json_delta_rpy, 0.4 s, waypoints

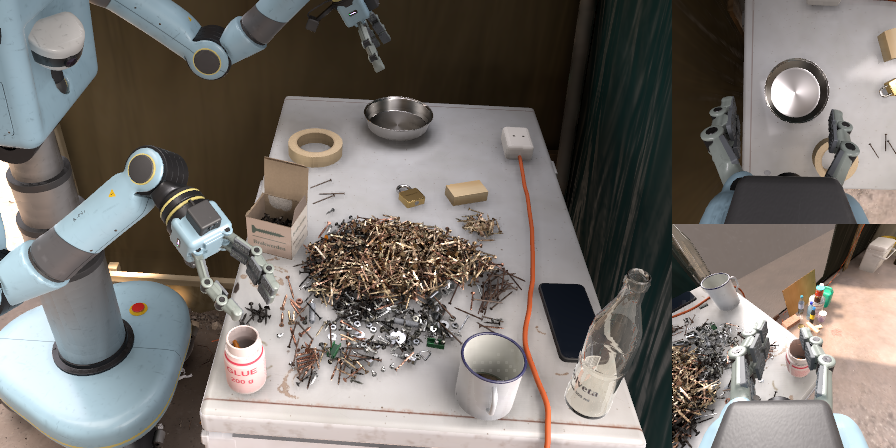R 523 -469 134, 67 -63 -40, -70 -72 -4, 42. L 676 240 155, 51 1 -86, 0 -100 -1, 104. Camera 660 -1060 743, -4 78 -63, 100 7 2

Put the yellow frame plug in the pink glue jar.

{"right": {"position": {"x": 47.6, "y": 98.8, "z": -4.7}, "rotation": {"roll": 24.4, "pitch": 3.3, "yaw": -4.3}}, "left": {"position": {"x": 0.5, "y": 0.6, "z": -0.3}, "rotation": {"roll": -0.1, "pitch": 0.0, "yaw": 0.0}}}
